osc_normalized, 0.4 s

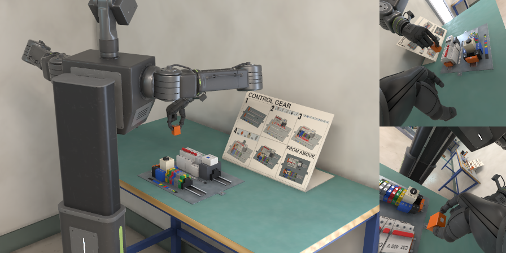R 361 -87 166, 1 0 -100, -73 69 0, 12, tips 12 22 104, 19 56 105, 5 38 53, -8 34 48, -18 34 43. L 336 110 151, 0 0 -100, -35 94 0, 32, tips 13 -9 104, 13 -69 105, 5 -37 62, -8 -34 56, -18 -33 50. Base. Camera -1542 -1046 973, 85 40 -35, 42 -91 -1

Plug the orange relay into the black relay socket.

[-0.429, 0.047, -0.179, 0.005, 0.002, 0.374, 1.00, 0.007, 0.000, 0.000, 0.000, 0.000, 0.000, 0.000, 0.000, 0.000, -0.003, 0.006, -0.007, -0.001, 0.006, -0.006, 0.000, 0.000, 0.000, 0.000, 0.000, 0.000, 0.21, 0.000, 0.000, 0.000, 0.000, 0.000, 0.000, 0.000, 0.000, 0.000, 0.000, 0.000, 0.000, 0.000, 0.000, 0.000, 0.000, 0.000, 0.000]
